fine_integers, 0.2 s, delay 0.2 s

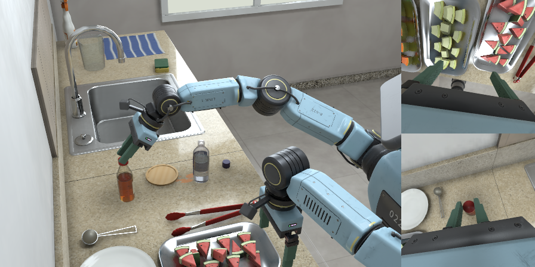R 698 -428 1111, 64 -2 -77, -1 -100 1, 27. L 422 -8 1112, 0 0 -100, 0 -100 0, 110. Camera 772 580 1841, -24 -80 -55, -96 29 0
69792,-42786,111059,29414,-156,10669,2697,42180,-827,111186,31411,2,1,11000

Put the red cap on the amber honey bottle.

69777,-42802,110755,29417,-162,10667,107,42183,-835,111168,31410,-2,4,11000
